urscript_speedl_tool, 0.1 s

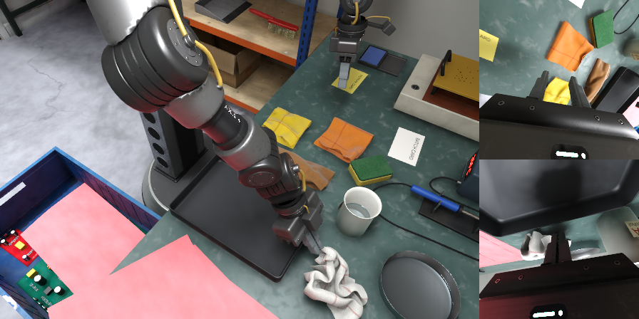R 163 690 297, 46 83 -32, 58 -1 82, 2. L 275 573 711, 6 98 -21, -36 -18 -92, 40. Base. Camera 741, 0 79 61, 100 0 0

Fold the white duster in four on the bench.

speedl(in_tool([-0.022, -0.009, -0.065, -0.02, 0.05, 0.05]), a=5) # right
rq_move(255) # right
speedl(in_tool([0.000, 0.000, 0.000, 0.00, 0.00, 0.00]), a=5) # left
rq_move(162) # left
set_base([0.000, 0.000, 0.00])
